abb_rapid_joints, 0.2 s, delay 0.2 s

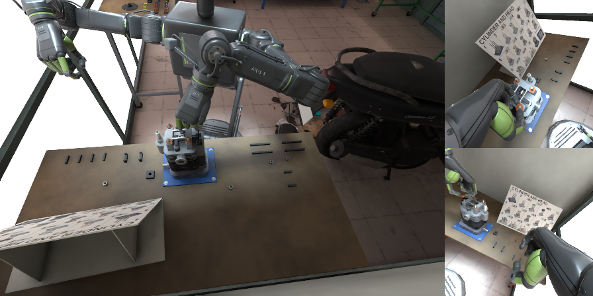R joints 116 72 -75 107 110 -84 27, 407 -269 1094, -9 24 -97, 94 35 0, 15, tips 17 26 107, 17 68 108, 7 43 74, -10 40 66, -21 39 59. L joints 101 35 -69 102 92 -93 64, 445 66 1032, -29 -18 -94, -95 20 25, 4, tips 17 -32 106, 18 -60 108, 6 -43 68, -10 -41 60, -21 -40 54. Torso joints 298. Base. Camera 822 246 1498, -54 -10 -83, -24 97 3
T_ROB_R: MoveAbsJ [115.6,72.0,-75.4,107.2,109.7,-84.4,26.7], vmax, fine, tool0;
T_ROB_R: g_MoveTo 15.3;
T_ROB_R: Set_thumb [16.8,25.6,106.5];
T_ROB_R: Set_index [17.1,68.2,107.9];
T_ROB_R: Set_middle [6.6,43.5,74.0];
T_ROB_R: Set_ring [-9.9,40.3,65.8];
T_ROB_R: Set_little [-21.0,39.0,59.5];
T_ROB_L: MoveAbsJ [101.1,34.6,-69.1,102.2,91.6,-92.8,63.6], vmax, fine, tool0;
T_ROB_L: g_MoveTo 4.4;
T_ROB_L: Set_thumb [17.1,-32.1,106.3];
T_ROB_L: Set_index [18.2,-59.6,107.6];
T_ROB_L: Set_middle [6.3,-43.3,68.1];
T_ROB_L: Set_ring [-9.7,-40.9,60.1];
T_ROB_L: Set_little [-21.3,-40.2,54.5];
Set_torso [297.7];
Set_base [0.0,0.0,0.0];

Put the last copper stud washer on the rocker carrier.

T_ROB_R: g_MoveTo 15.6;
T_ROB_R: Set_thumb [16.7,25.4,106.5];
T_ROB_R: Set_index [17.1,68.3,107.8];
T_ROB_R: Set_middle [6.7,43.5,74.1];
T_ROB_R: Set_ring [-9.9,40.5,65.5];
T_ROB_R: Set_little [-21.6,39.0,59.8];
T_ROB_L: MoveAbsJ [100.8,34.7,-69.2,102.1,91.4,-92.6,63.4], vmax, fine, tool0;
T_ROB_L: g_MoveTo 2.5;
T_ROB_L: Set_thumb [16.6,-33.4,105.0];
T_ROB_L: Set_index [18.3,-57.2,106.5];
T_ROB_L: Set_middle [6.3,-43.4,68.1];
T_ROB_L: Set_ring [-9.8,-41.1,59.8];
T_ROB_L: Set_little [-20.8,-39.4,55.3];
